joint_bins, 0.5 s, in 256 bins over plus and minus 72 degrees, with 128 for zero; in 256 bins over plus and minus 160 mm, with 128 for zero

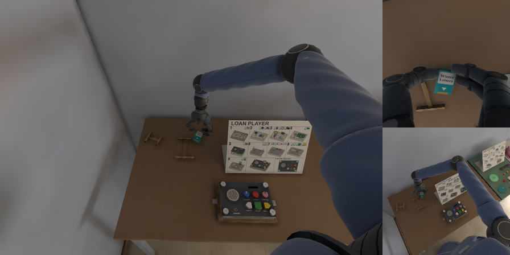R joints 83 29 -117 74 -59 2 -106, 861 -244 52, 0 1 -100, -46 -89 -1, 30, tips 0 -27 159, 15 18 157, -15 32 162. Torso joints 909. Base. Camera 137 -25 924, 66 -15 -74, -23 -97 0

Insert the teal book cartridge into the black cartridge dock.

121 142 145 148 130 125 176 25 128 128 128 128 128 128 128 128 128 128 128 128 128
